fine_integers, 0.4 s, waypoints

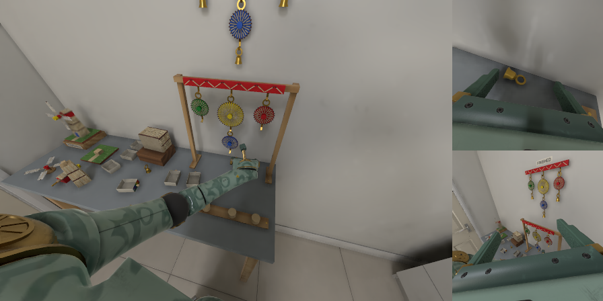R 340 -114 665, 54 84 -8, 84 -53 9, 110. L 685 173 27, 78 28 -55, 32 -95 -2, 108. Base. Head 24 42. Camera 149 34 585, 68 30 -67, 41 -91 0
33991,-11426,66483,-16677,-10124,-16264,11000,68459,17257,2743,-25932,-4133,-13806,10770,0,0,0,4206,7318

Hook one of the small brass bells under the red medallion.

34001,-11405,66480,-16675,-10129,-16267,11000,69503,17878,1444,-26088,-3763,-13995,10770,8,-25,-6,4199,7317
